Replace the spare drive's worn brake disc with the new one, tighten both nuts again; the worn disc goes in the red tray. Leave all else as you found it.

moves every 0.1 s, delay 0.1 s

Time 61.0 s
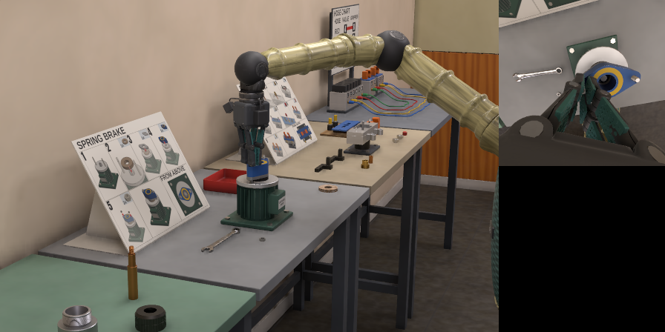C514 R501621759500600500562500579006e598561830

R500501500500476500516
R500501500500488501500
hold
hold
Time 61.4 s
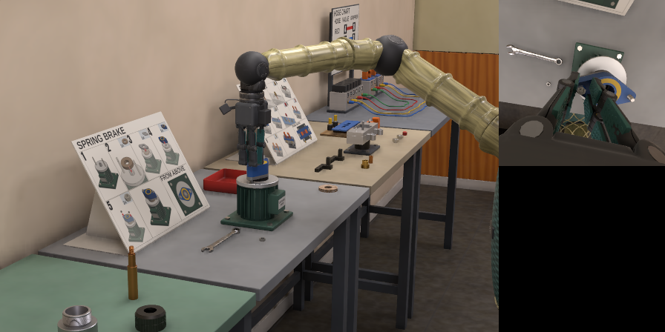C514 R501621759500600500549501587022e598562831

R501499499500504500500
R501499499500516500500e500497498
R500500499500530499500
R500500499500543499500e502488494
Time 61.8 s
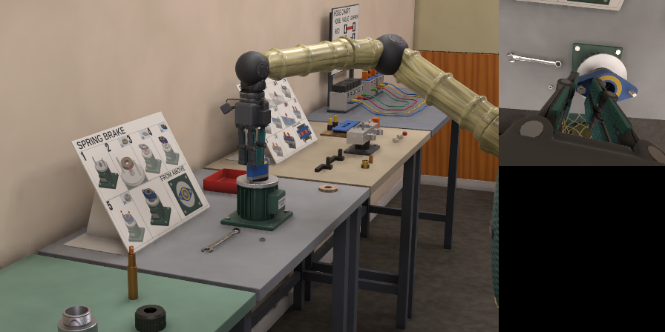C514 R501621759500600500568500573022e599561830

R500499499500551500500
R501499499500553500500e505483492
R500499500500553500500
R500500500500553500500e506483490
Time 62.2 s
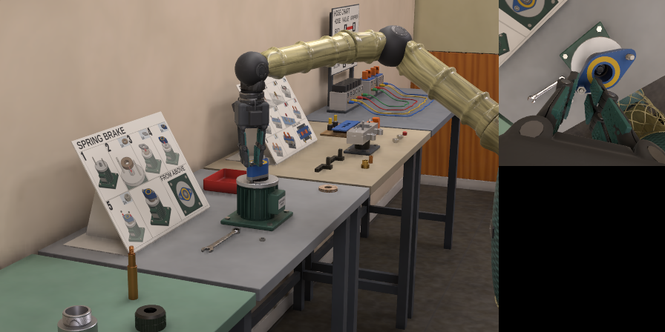C514 R501621759500600500600500504022e601553826

R500499499500553500500
R500499500500553500500e505483489
R500498500500553500500
R501500500500554500500e506481486
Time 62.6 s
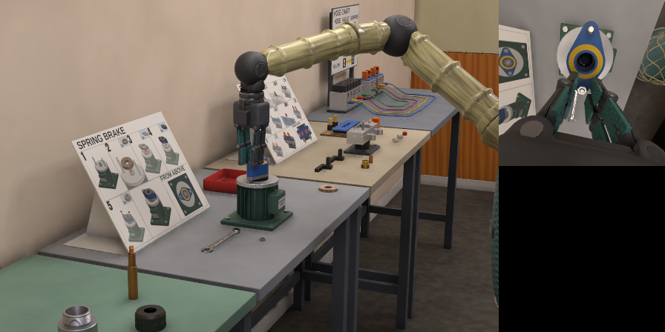C514 R501621759500600500572500430022e603545821

R500499499500554500500
R500499499500555500500e506480482
R500499499500556500500
R500500500499556500500e507479479
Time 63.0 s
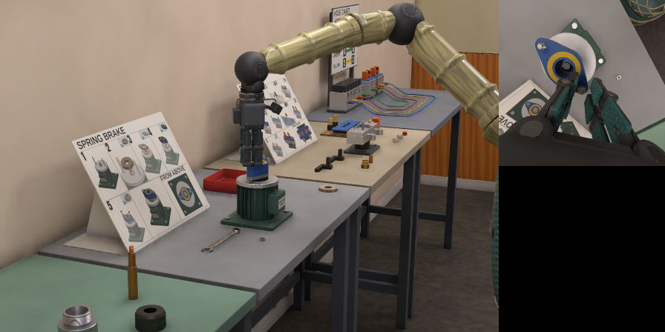C514 R501621759500600500485500401022e605537813

R500499500500557500500e507479477
R501499500500558500500
R500499499500558500500e506478471
R500499499500558500500
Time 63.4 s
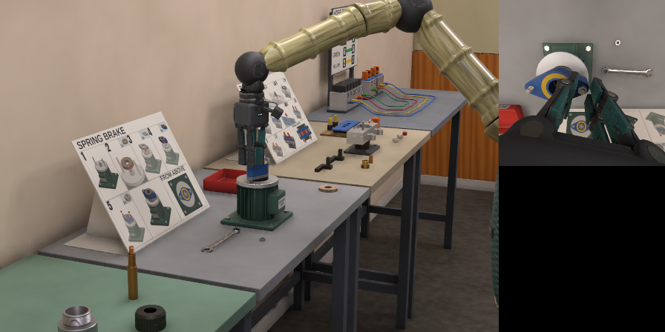C514 R501621759500600500421500439022e608527801

R500500500500558500500e505480466
R500499499500558500500
R500499499500558500500e505483461
R500499499500557500500
